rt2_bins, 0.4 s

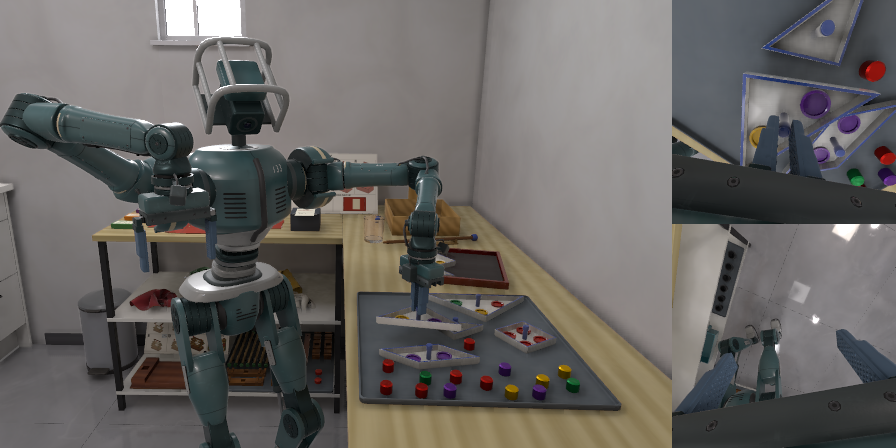R 383 -291 291, 0 0 -100, 0 -100 0, 110. L 473 245 85, 0 0 -100, 99 -12 1, 13. Base. Camera 1216 -552 583, -78 57 -26, 59 81 1

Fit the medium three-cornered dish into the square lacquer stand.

0 128 128 128 128 128 128 0 115 171 147 128 127 71 255 128 128 128
